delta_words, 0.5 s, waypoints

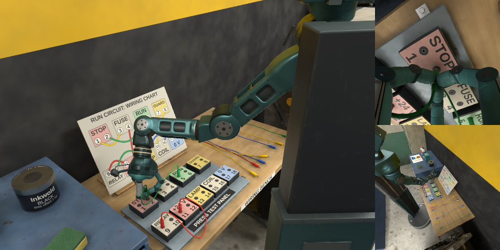R -172 694 766, 0 100 1, 20 0 98, 7, tips 0 -13 137, 7 4 133, -12 7 137. Base. Camera 757, -2 48 87, 100 4 0

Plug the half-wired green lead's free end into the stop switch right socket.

R left 1 down 3 away 1 close 7t500515489i486492488m520489483 B500500500
